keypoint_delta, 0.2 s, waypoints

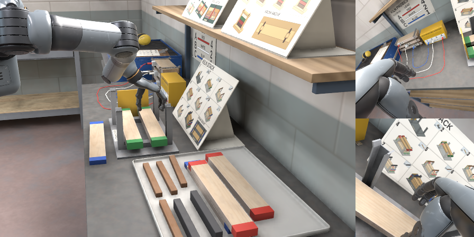R -113 507 1460, 0 100 0, 97 0 25, 69, tips 17 4 123, 27 89 125, 6 90 124, -16 90 121. L -587 289 1636, 0 100 0, -67 0 -74, 96, tips 17 13 122, 29 -106 123, 6 -107 125, -18 -107 121. Camera 625, 0 36 93, 100 0 0

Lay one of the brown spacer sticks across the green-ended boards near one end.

R501499500499501501499500501t500500500i500500500m500500500r500500500 L500499500501501501501500501
